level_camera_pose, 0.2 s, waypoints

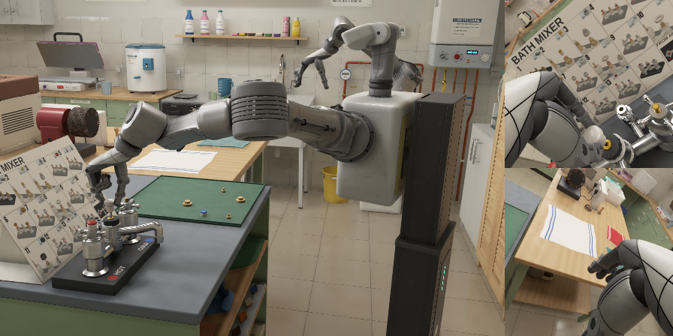R 231 226 1919, 0 100 0, -86 0 52, 104, tips 9 -10 133, 25 112 135, 7 113 135, -11 113 131. L -345 422 1133, -1 100 0, 98 1 -19, 12, tips 15 -31 134, 17 -69 135, 7 -49 67, -11 -47 60. Base. Camera 1464, 0 28 96, 100 -2 0
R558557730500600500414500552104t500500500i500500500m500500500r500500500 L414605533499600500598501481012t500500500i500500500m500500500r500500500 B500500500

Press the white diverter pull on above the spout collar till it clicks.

L414606533502600501598499481000t501489498i502511497
